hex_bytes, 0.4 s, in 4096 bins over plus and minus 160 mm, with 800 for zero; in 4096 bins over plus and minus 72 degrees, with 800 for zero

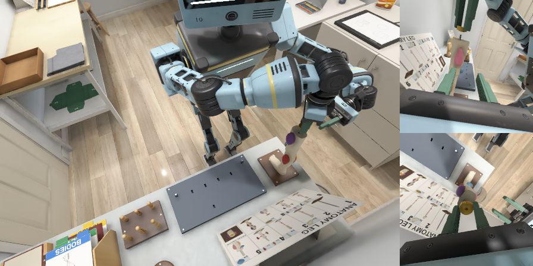R 275 565 399, -1 100 0, 34 1 94, 29. L 368 655 476, -91 10 -40, -40 1 92, 45. Base. Camera 907, -9 82 57, 99 11 0

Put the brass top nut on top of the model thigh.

7F580180C800800800FFF80080080080080080097E800800800
